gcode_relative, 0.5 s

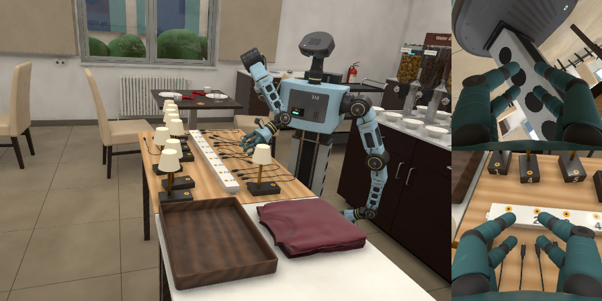R 431 -157 952, 64 -47 -61, -58 -81 1, 26, tips 19 -21 131, 19 21 131, -19 21 131, -19 -21 131. L -26 224 477, -10 -77 -63, 66 -53 53, 17, tips 19 17 131, 19 -17 131, -19 -16 131, -19 17 131. Base. Camera 1684 435 1465, -82 -46 -36, -51 86 7

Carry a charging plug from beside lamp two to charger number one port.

T1 G91 G1 X33.7 Y36.8 Z-61.4 A-2.6 B-4.0 C7.7 S26.4
T2 G91 G1 X0.1 Y0.3 Z-0.2 A-0.1 B0.0 C0.0 S17.6
